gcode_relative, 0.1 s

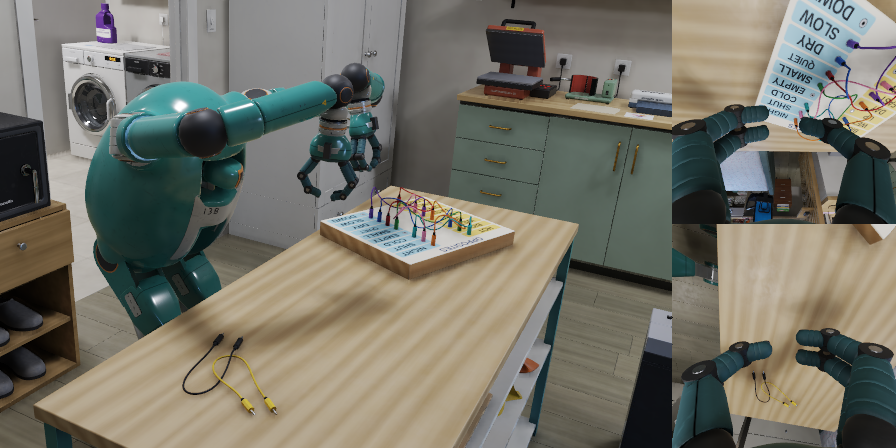R 506 -90 228, -4 -2 -100, 95 32 -4, 23, tips 0 -21 130, 12 20 130, -12 19 130. L 474 185 225, 25 1 -97, 0 100 1, 29, tips 0 24 130, 12 -23 130, -12 -23 130. Base. Camera 1206 -1325 705, -45 82 -35, 87 49 6

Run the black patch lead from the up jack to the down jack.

T1 G91 G1 X0.0 Y0.0 Z0.0 A0.0 B0.0 C0.0 S23.1
T2 G91 G1 X0.0 Y0.0 Z0.0 A0.0 B0.0 C0.0 S29.2
M100 (base) -0.4 -17.2 0.0
